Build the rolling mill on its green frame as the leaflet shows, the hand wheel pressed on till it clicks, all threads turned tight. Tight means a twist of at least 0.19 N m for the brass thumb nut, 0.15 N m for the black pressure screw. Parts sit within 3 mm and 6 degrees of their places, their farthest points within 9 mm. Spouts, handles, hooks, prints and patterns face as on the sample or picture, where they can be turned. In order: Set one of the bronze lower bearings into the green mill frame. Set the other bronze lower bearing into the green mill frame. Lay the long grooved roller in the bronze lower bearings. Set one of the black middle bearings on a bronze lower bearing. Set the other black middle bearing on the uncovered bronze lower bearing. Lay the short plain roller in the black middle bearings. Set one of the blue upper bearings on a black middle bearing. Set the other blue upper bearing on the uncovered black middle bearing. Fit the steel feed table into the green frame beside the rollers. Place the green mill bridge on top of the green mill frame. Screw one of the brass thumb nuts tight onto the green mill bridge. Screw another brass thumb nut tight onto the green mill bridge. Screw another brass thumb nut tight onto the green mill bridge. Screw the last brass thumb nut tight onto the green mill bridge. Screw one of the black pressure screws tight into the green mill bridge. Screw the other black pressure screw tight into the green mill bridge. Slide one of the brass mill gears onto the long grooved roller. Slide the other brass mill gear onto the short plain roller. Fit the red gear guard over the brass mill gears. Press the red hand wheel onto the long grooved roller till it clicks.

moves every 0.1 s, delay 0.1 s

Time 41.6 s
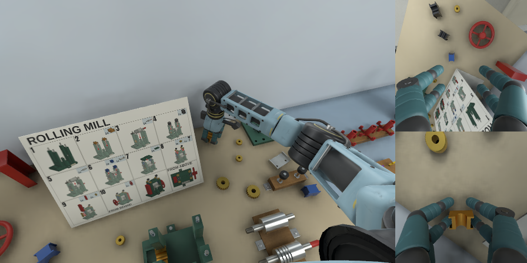C551 R516653367500600500457500410019t519481629i519516628m481522631r481478631e567588311 L387588271500600500427500569057t518537631i519464631m481463631r481537631e380553197

R503470485499521500500t500518490i500474483
R505474477499533500500t500510496i500486492m500461477r500539477
R506486470498543499500t500503499i500495497m500469484r500531484
R507498467498547499500t500497502i500503502m500477491r500523491
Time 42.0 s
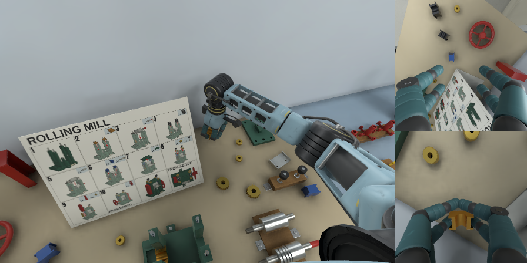C551 R517645364500600499441500419000t519492625i519502622m481521631r481479631e571587310 L387588271500600500427500569057t518537631i519464631m481463631r481537631e380553197

R506508470498545499500t500491504i500512505m500487496r500513496
R505513475498539499500t500486505i500520507m500497499r500503499
R503512483499527499500t500497501i500506502m500484494r500516494
Rt500513494i500484492m500468485r500532485
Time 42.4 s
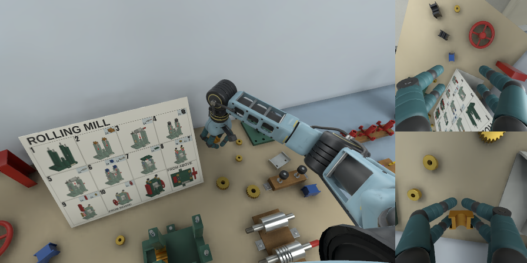C551 R518646355501600497410499457012t519483629i519512626m481522631r481478631e576591306 L387588271500600500427500569057t518537631i519464631m481463631r481537631e380553197

Rt500524488i500468481m500459475r500541475
Rt500518490i500474483
Rt500509495i500486491m500461477r500539477
Rt500503499i500494497m500469484r500531484
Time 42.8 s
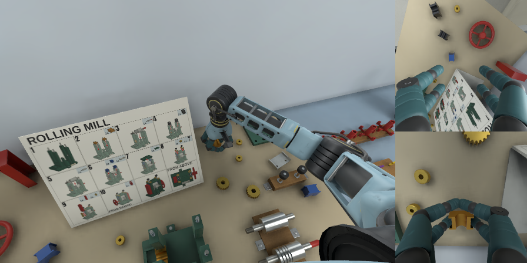C551 R519648352501600497405500469000t519492625i519502622m481521631r481479631e577592305 L387588271500600500427500569057t518537631i519464631m481463631r481537631e380553197

Rt500497502i500503502m500477491r500523491
R501500499t500491504i500511505m500487496r500513496
R501502499t500486505i500520507m500497499r500503499
R502504499501500501500t500494502i500509503m500488496r500512496
R502505499502500501500t500511495i500487493m500471487r500529487
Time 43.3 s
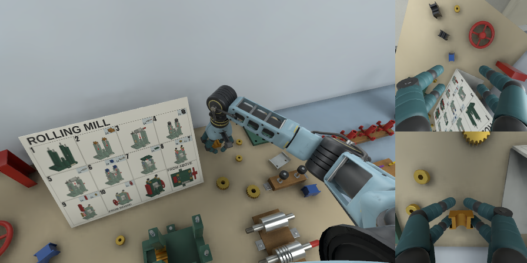C551 R519648352501600497405500468017t519481630i519515628m481522631r481478631e577592305 L387588271500600500427500569057t518537631i519464631m481463631r481537631e380553197

R502506499t500524487i500468480m500458475r500541475
R501506499502500500500t500520489i500472482m500459475
R501507500502500500500t500509496i500486492m500462478r500538478
R501507500t500502500i500495498m500469485r500530485
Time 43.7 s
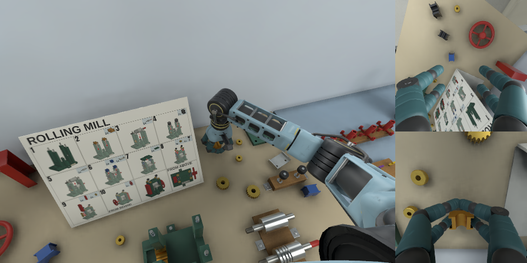C551 R519650352500600499405500469000t519493624i519502622m481521631r481479631e578593304 L387588271500600500427500569057t518537631i519464631m481463631r481537631e380553197

R501507500502500501500t500496502i500504502m500478491r500522491
R501507499t500491504i500512505m500488496r500512496
R501507499t500486505i500519507m500497499r500503499
R501507499501500500500t500496501i500506503m500486495r500514495
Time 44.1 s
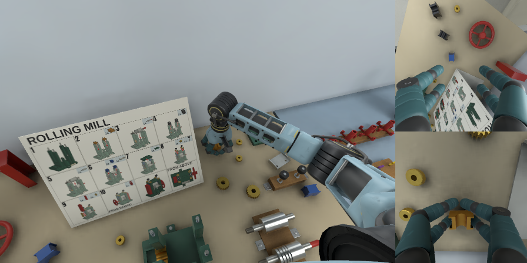C551 R519653353500600500405500469007t519486628i519509625m481522631r481479631e578594303 L387588271500600500427500569057t518537631i519464631m481463631r481537631e380553197

R501507499t500512494i500485492m500470486r500530486
R501506499t500524487i500468480m500459475r500541475
R501505499t500519490i500473483r500541476
R501500500t500510495i500485491m500461477r500539477
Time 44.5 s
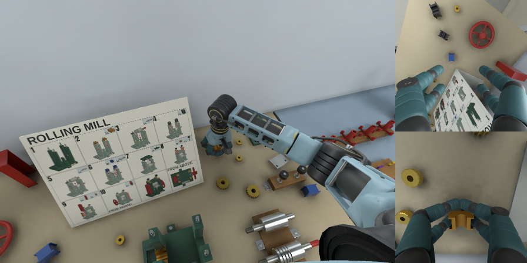C551 R519655353500600501405500469000t519492624i519502622m481520630r481479630e578594303 L387588271500600500427500569057t518537631i519464631m481463631r481537631e380553198

R501499499t500503499i500494497m500468484r500532484
Rt500497502i500502502m500477491r500524491
Rt500492504i500510505m500486496r500514496
Rt500486505i500519507m500496499r500504499
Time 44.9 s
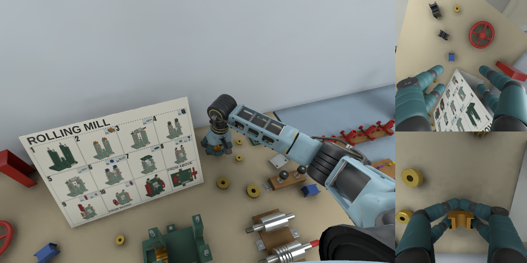C551 R519654353500600501405500469000t519490626i519504623m481521630r481479630e578594303 L387588271500600500427500569057t518537631i519464631m481463631r481537631e380552197

Rt500489504m500497499r500504499
Rt500495502i500509503m500494499r500506499
Rt500499500i500504501m500495499r500505499
Rt500496500i500505501m500501500r500499500
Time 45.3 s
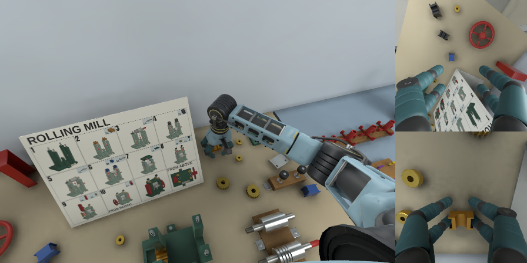C551 R519654353500600501405500469025t519479630i519520629m481522631r481478631e578594303 L387588271500600500427500569057t518537631i519464631m481463631r481537631e380553197

Rt500492500i500510501m500506500r500494500
Rt500491501i500510501m500508500r500493500
Rt500494501i500507501m500507500r500493500
Rm500506500r500496500
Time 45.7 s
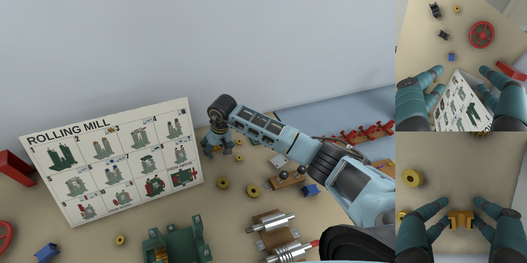C551 R519654353500600501405500469041t519471631i519528630m481527631r481472631e578594303 L387588271500600500427500569057t518537631i519464631m481463631r481537631e380552197

Rt500499500m500503500
Rm500501500
Rm500499500
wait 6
R501492499
R501484499t500501500
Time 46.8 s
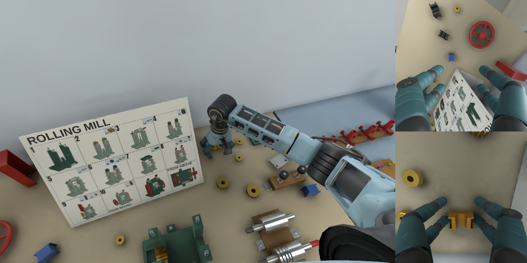C551 R519654353500600501405500469044t519469631i519530631m481530631r481470631e578594303 L387588271500600500427500569057t518537631i519464631m481463631r481537631e380553197

R501472499t500508499i500488498m500488498r500512498
R501466500500499501500t500518495i500473492m500473492r500527492
R500466504500491505500t500505499i500492499m500492499r500508499
R499472508501481509500t500495502i500507502m500507502r500493502
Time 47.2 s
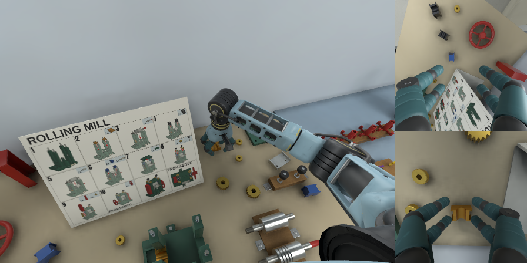C551 R519648352500600501405500468026t519478630i519520629m481520629r481480629e579593304 L387588271500600500427500569057t518537631i519464631m481463631r481537631e380552197

R498482513501470514500t500491503
R497491517502462518500
R496497520502458520500
R496499521503456522500
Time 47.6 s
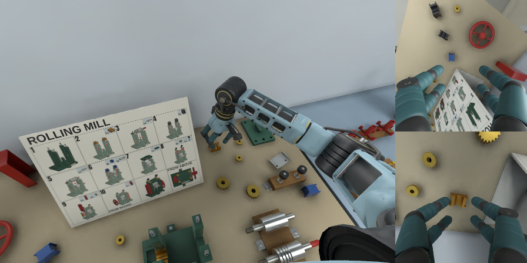C551 R518641356487599500418489444036t519473631i519525631m481525631r481475631e582590305 L387588271500600500427500569057t518537631i519464631m481463631r481537631e380553197

R496500521504456522500
R497501519506456523500
R501501510510458524500
R505501499514459525500
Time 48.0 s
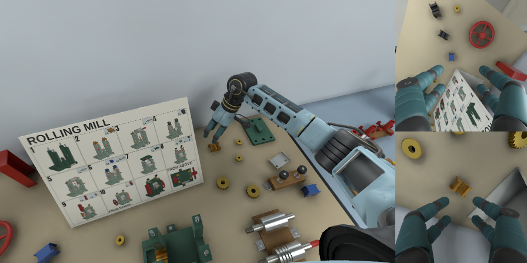C551 R515641362466594491457476413037t519473631i519527631m481527631r481473631e581588307 L387588271500600500427500569057t518537631i519464631m481463631r481537631e380553197

R509501489517461526500
R510501484518462526500
R510501484516467524500
R508501486513472520500
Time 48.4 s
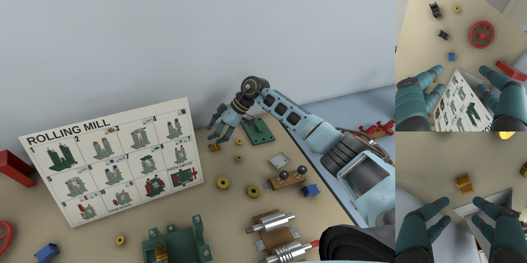C551 R517641361447583485505485401037t519473631i519527631m481527631r481473631e585590303 L387588271500600500427500569057t518537631i519464631m481463631r481537631e380553197

R505501490509482513500
hold
R501500496502496503500
R501499498
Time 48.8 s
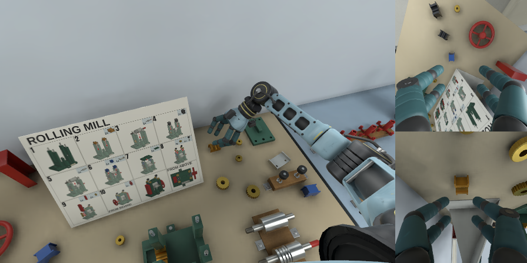C551 R518641358437575480530499405037t519473631i519527631m481527631r481473631e587591300 L387588271500600500427500569057t518537631i519464631m481463631r481537631e380552197

hold
hold
R500511499
R500521498500499500500
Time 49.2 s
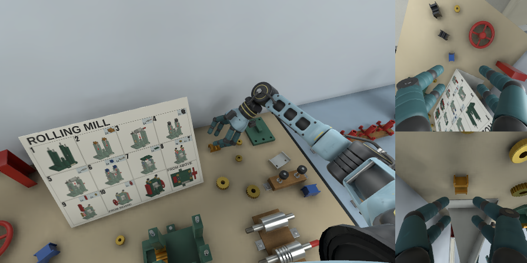C551 R518641357436574479531500405037t519473631i519527631m481527631r481473631e587591300 L387588271500600500427500569057t518537631i519464631m481463631r481537631e380553197

R500528498
R500526499
R500518499500500500500
Rt500506500i500494500m500494500r500506500
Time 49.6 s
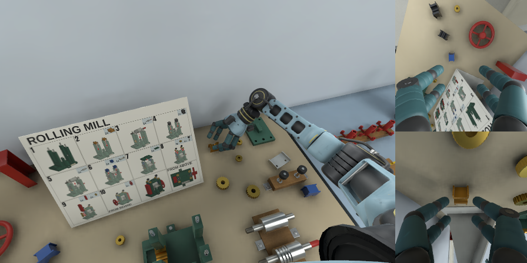C551 R518648357437574478532500405037t519473631i519527631m481527631r481473631e585593300 L387588271500600500427500569057t518537631i519464631m481463631r481537631e380553197

R501504499t500512500i500488500m500488500r500512500
Rt500512500i500488500m500488500r500512500
Rt500504499i500494499m500495499r500505499
Rt500512494i500480491m500483492r500517492
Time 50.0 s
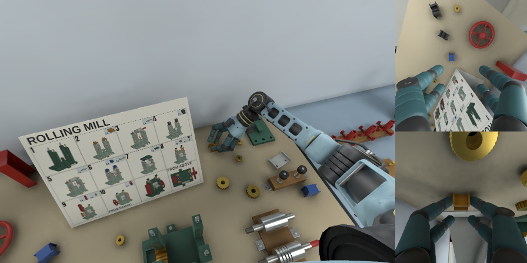C551 R518651357437574478532500405023t519481632i519520632m481518631r481482631e584594300 L387588271500600500427500569057t518537631i519464631m481463631r481537631e380553197

Rt500522488i500465479m500470482r500530482
Rt500527485i500460473m500467477r500533477
Ri500461475m500477484r500524484
Rt500528486i500459474m500475483r500525483
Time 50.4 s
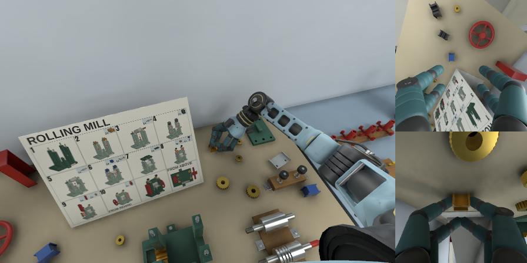C551 R518651357437574478532500405020t519482630i519518631m481505625r481495625e584594300 L387588271500600500427500569057t518537631i519464631m481463631r481537631e380552197

hold
hold
hold
R500492499
R501483498
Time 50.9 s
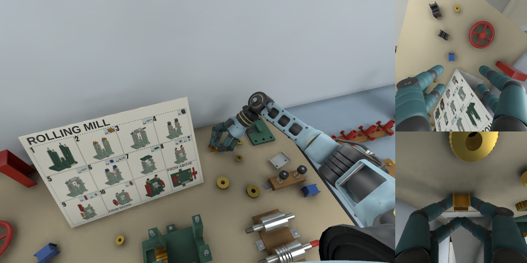C551 R518651357437574478532500405020t519483630i519519631m481505626r481495626e584594300 L387588271500600500427500569057t518537631i519464631m481463631r481537631e380553197

R502469495501497500500
R504457490502493500500e513491500
R507445480504485499500
R510438470505477498500
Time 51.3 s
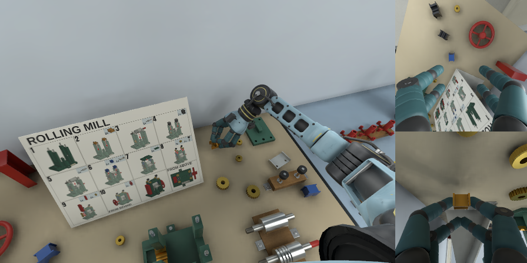C551 R519641355438575477536501407020t519483630i519519631m481505626r481495626e587592300 L387588271500600500427500569057t518537631i519464631m481463631r481537631e380553197

R511433463506472497500
R512432460507469497500
R513431459507468497500
R513432458507468497500
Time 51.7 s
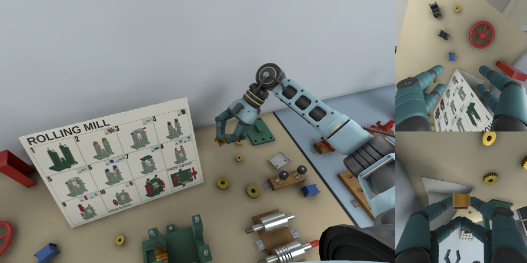C551 R522621344448579467561506421020t519483630i519519631m481505626r481495626e594586300 L387588271500600500427500569057t518537631i519464631m481463631r481537631e380553197

R511435455506467497500e511472509
R508442450506467498500e513466509
R502460440503467500500e513468506
R496478431500467501500t500527487i500458472e509480502
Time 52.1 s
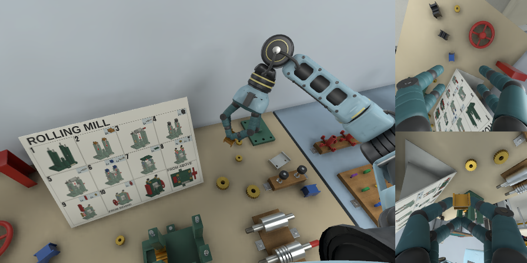C551 R525601330464583458584509447020t519483630i519519631m481505626r481495626e598577302 L387588271500600500427500569057t518537631i519464631m481463631r481537631e380552197

R490491424498467502500e502494501
R485497422497467503500
R479500422495466505500e485507510
R473502424494467505500e474511516
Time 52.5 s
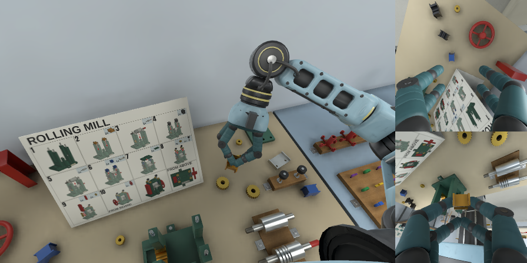C551 R522598307480583448597511480020t519483630i519518631m481505626r481495626e600573303 L387588271500600500427500569057t518537631i519464631m481463631r481537631e380553197

R466503427493467506500e460515521
R462504431493469506500e451513524
R463511440493472506500e450515520
R468518451494477505500
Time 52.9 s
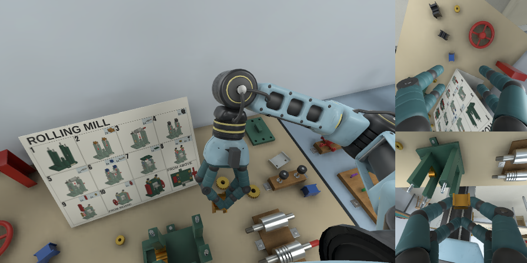C551 R512599284496578438598516514020t519483630i519518631m481505626r481495626e590577309 L387588271500600500427500569057t518537631i519464631m481463631r481537631e380553198

R479522467495485504500
R489522482
R497516492
hold
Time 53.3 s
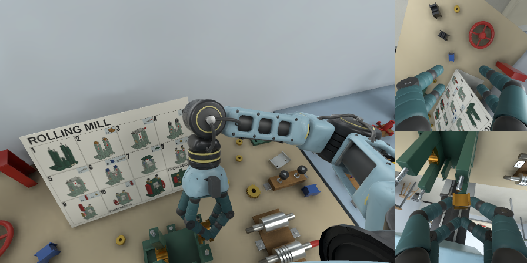C551 R506606274504575434594520529020t519483630i519518631m481505626r481495626e579582312 L387588271500600500427500569057t518537631i519464631m481463631r481537631e380553198

hold
hold
hold
hold
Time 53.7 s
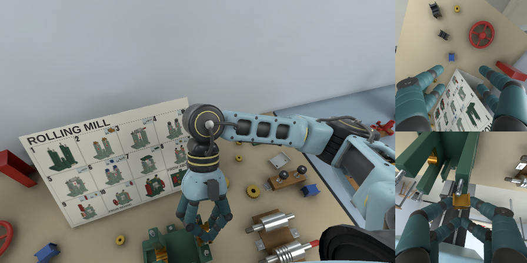C551 R506607274504575434593521529020t519483630i519518631m481505626r481495626e578583311 L387588271500600500427500569057t518537631i519464631m481463631r481537631e380553197

hold
R502501499501499500500
R502503499502498499500
R501504499503498499500
R501505499503498499500
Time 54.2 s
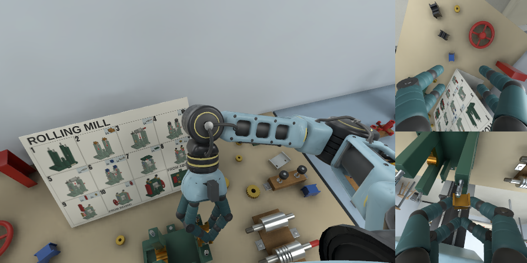C551 R506608274505576435593520530020t519483630i519518631m481505626r481495626e578583311 L387588271500600500427500569057t518537631i519464631m481463631r481537631e380553197

R500506498502499498500
R499505497500499497500
R498504497498499495500
R498503498498499493500e488497506
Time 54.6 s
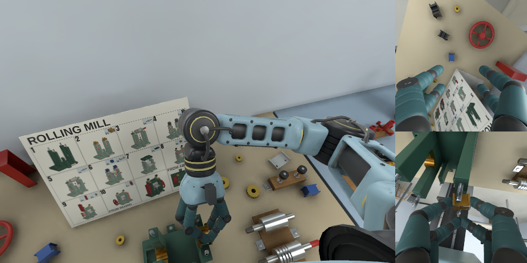C551 R505610273508576436593517532020t519483630i519518631m481505626r481495626e576583311 L387588271500600500427500569057t518537631i519464631m481463631r481537631e380553197

R498502499497499492500
R498502500497499492500e487491508
R498502500497499492500
R498503500497500492500e487490508
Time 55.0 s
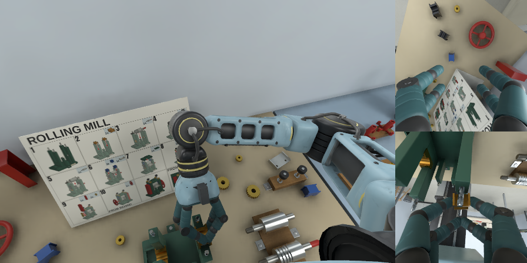C551 R505610273515573434594510533020t519483630i519519631m481505626r481495626e572582313 L387588271500600500427500569057t518537631i519464631m481463631r481537631e380553197

R498504501497500491500t500526488
R498505501496500492500e488492506
R499505501496500493500
R499505501497500494500
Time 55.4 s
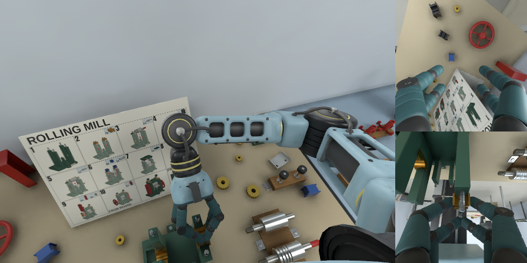C551 R504612274522569431594502533020t519483630i519518631m481505626r481495626e568580315 L387588271500600500427500569057t518537631i519464631m481463631r481537631e380553197

R500503500498500496500
hold
hold
hold
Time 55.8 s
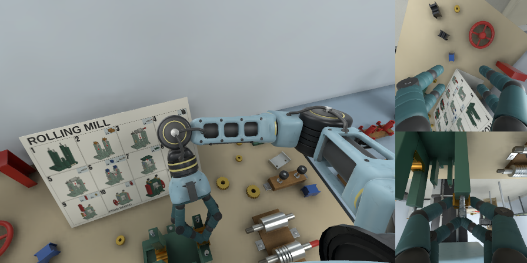C551 R504613274525566429595499533020t519483630i519518631m481505626r481495626e566579316 L387588271500600500427500569057t518537631i519464631m481463631r481537631e380553197

R501504500497500499500
R501509501493500498500e497501500
R500517502490500497500e494502500
R500524503488500496500e493505499
R500529502i500458471
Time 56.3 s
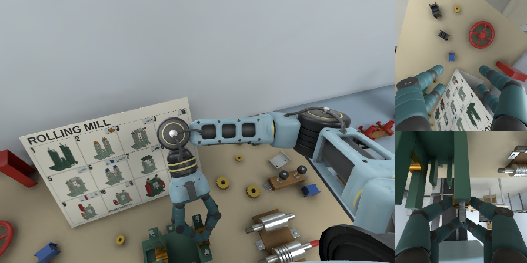C551 R504615274527561426595498533020t519483630i519518631m481505626r481495626e565580316 L387588271500600500427500569057t518537631i519464631m481463631r481537631e380553197

R501533501
R501534500
R501534500
R501532500
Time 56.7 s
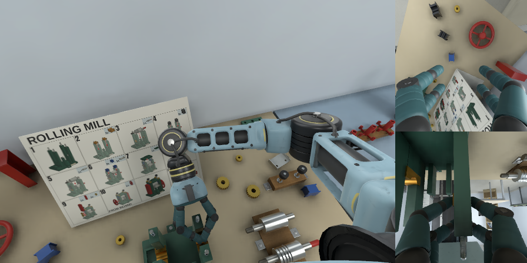C551 R503625275528554421594498533020t519482630i519518631m481505626r481495626e563583314 L387588271500600500427500569057t518537631i519464631m481463631r481537631e380552198

R501528500
R501520500
R501513500500500500500t500520492i500466481m500481488r500520488
Rt500507498i500487496m500493497r500507497
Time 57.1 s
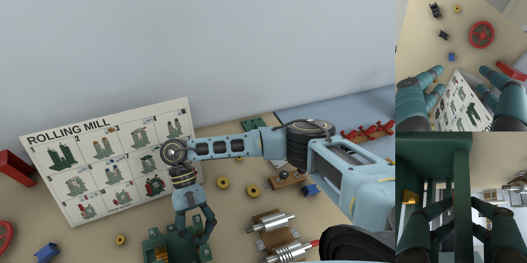C551 R503634275528554421594498533020t519482630i519518631m481505626r481495626e562586313 L387588271500600500427500569057t518537631i519464631m481463631r481537631e380552198

Rt500499500i500501500m500501500r500499500
Rt500497500i500503500m500503500r500497500
Rt500495500i500505500m500504500r500496500
Rt500492500i500507499m500513502r500487502
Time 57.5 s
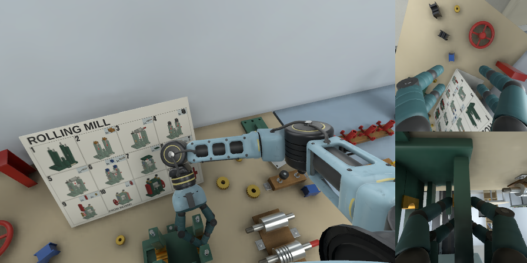C551 R503636275528554421594498533025t519480630i519521631m481507627r481493627e562587312 L387588271500600500427500569057t518537631i519464631m481463631r481537631e380552198

Rt500494501i500505500m500515504r500486504
Rt500498501i500502500m500514504r500487504
Rr500491502
Rt500501500m500505501
